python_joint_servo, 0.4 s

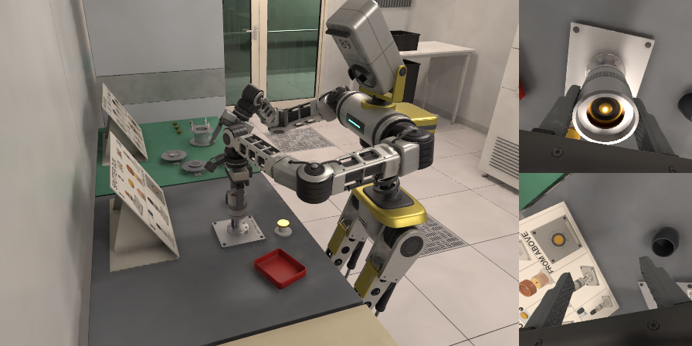R joints 49 44 -30 120 -129 103 140, 488 -231 200, 54 6 -84, -84 11 -53, 77. L joints 81 11 -77 76 -102 99 67, 487 12 123, 0 0 -100, 6 -100 0, 58. Torso joints 433. Base. Camera 680 1051 740, -22 -87 -45, -97 24 0
right.servo_j([0.856, 0.775, -0.516, 2.088, -2.244, 1.794, 2.441])
right.gripper.move(0.077)
left.servo_j([1.408, 0.189, -1.346, 1.335, -1.775, 1.721, 1.170])
left.gripper.move(0.058)
torso.move(0.433)
base.move(0.000, 0.000, 0.000)

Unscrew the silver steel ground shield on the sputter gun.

right.servo_j([0.855, 0.775, -0.517, 2.087, -2.245, 1.794, 2.441])
left.servo_j([1.379, 0.179, -1.300, 1.327, -1.814, 1.752, 2.047])
left.gripper.move(0.047)
